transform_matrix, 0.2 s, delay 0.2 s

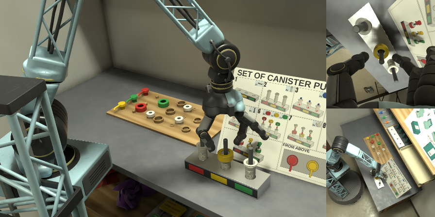R 342 -411 981, 0 -1 -100, 60 -80 1, 59, tips 0 -42 176, 30 114 165, 0 40 178, -30 116 164. Camera -602 -660 1637, 80 37 -48, 37 -92 -10
matrix: 0.797 0.604 -0.003 0.342 0.604 -0.797 -0.014 -0.411 -0.011 0.009 -1.000 0.981; gripper: 0.059; thumb: 0.000 -0.042 0.176; index: 0.030 0.114 0.165; middle: 0.000 0.040 0.178; ring: -0.030 0.116 0.164

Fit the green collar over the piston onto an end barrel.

matrix: 0.797 0.604 -0.005 0.369 0.604 -0.797 -0.011 -0.330 -0.011 0.006 -1.000 1.013; gripper: 0.061; thumb: 0.000 -0.043 0.176; index: 0.030 0.124 0.158; ring: -0.030 0.124 0.158
